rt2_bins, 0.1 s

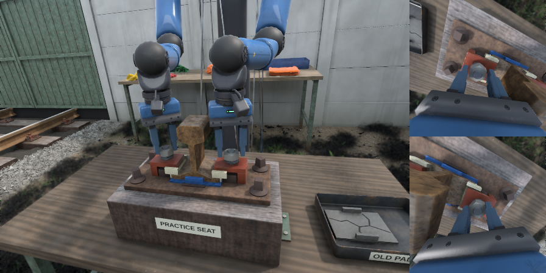R 576 -74 224, 0 0 -100, 59 -81 0, 36. L 573 101 224, 0 0 -100, 24 -97 0, 44. Base. Camera 1072 192 486, -87 -27 -40, -27 96 -7

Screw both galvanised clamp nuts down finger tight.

0 128 128 128 127 127 129 120 128 128 128 128 128 127 121 128 128 128
